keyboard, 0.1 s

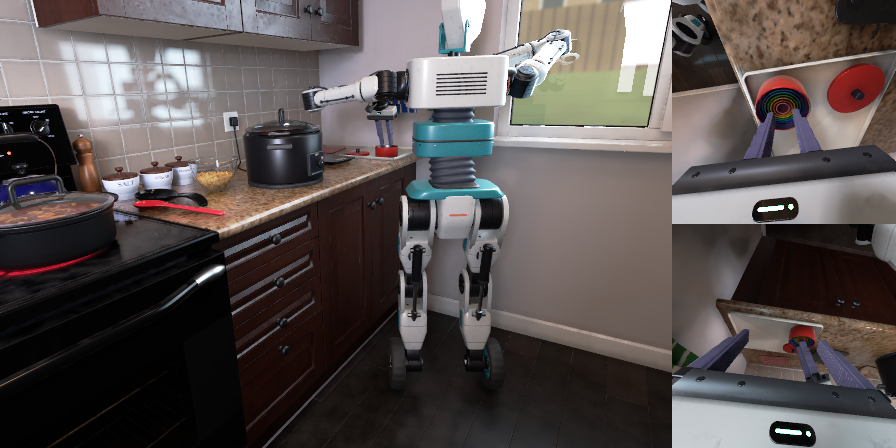R 444 142 1905, -54 77 34, -53 0 -85, 128. L 224 242 1947, 18 94 29, -84 0 54, 33. Base. Camera 1226, -1 31 95, 100 3 0

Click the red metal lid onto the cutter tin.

L> a6 r7 w5 k1 j1
